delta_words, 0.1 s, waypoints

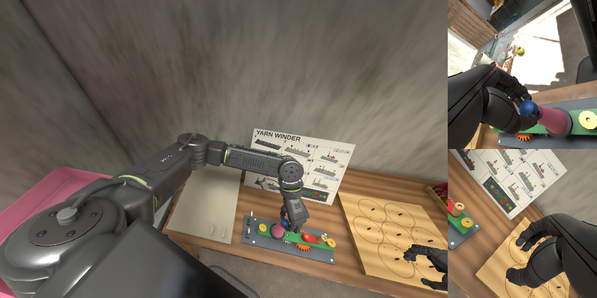R 493 485 44, 0 100 1, 7 -1 100, 33, tips 12 16 104, 20 62 105, 5 62 105, -9 34 55, -18 33 50. L 210 539 173, 0 100 0, -30 0 95, 17, tips 13 -22 105, 20 -53 106, 5 -52 105, -8 -35 47, -18 -35 43. Base. Camera 699, 0 72 70, 100 0 0

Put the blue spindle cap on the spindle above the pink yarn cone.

R right 0 cw 1 open 1t500500500i500500500m500500500r500500499l501500499 L down 4 tipleft 2 close 14t501489497i499507498m500505498r500501501l500500500 B500500500
